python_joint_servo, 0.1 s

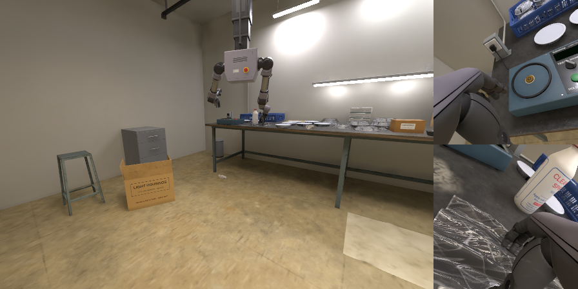R joints 21 -7 62 13 -50 -33, 577 -159 814, 0 0 -100, 88 47 0, 62, tips 15 7 124, 24 84 125, 5 84 125, -14 86 122, -36 86 109. L joints 24 25 91 25 -78 0, 593 424 1048, 0 0 -100, -100 0 0, 96, tips 15 12 123, 26 -105 124, 5 -106 125, -16 -106 122, -40 -102 103. Torso joints 586. Base. Camera -1649 -283 1037, 93 30 -21, 31 -95 -2
right.servo_j([0.362, -0.118, 1.075, 0.227, -0.868, -0.576])
right.gripper.move(0.062)
right.move_thumb(0.015, 0.007, 0.124)
right.move_index(0.024, 0.084, 0.125)
right.move_middle(0.005, 0.084, 0.125)
right.move_ring(-0.014, 0.086, 0.122)
right.move_little(-0.036, 0.086, 0.109)
left.servo_j([0.424, 0.430, 1.588, 0.429, -1.364, 0.007])
left.gripper.move(0.096)
left.move_thumb(0.015, 0.012, 0.123)
left.move_index(0.026, -0.105, 0.124)
left.move_middle(0.005, -0.106, 0.125)
left.move_ring(-0.016, -0.106, 0.122)
left.move_little(-0.040, -0.102, 0.103)
torso.move(0.586)
base.move(0.000, 0.000, 0.000)

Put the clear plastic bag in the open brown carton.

right.servo_j([0.362, -0.118, 1.079, 0.223, -0.877, -0.573])
right.move_thumb(0.015, 0.007, 0.125)
right.move_index(0.024, 0.085, 0.125)
right.move_middle(0.005, 0.085, 0.125)
right.move_ring(-0.015, 0.086, 0.122)
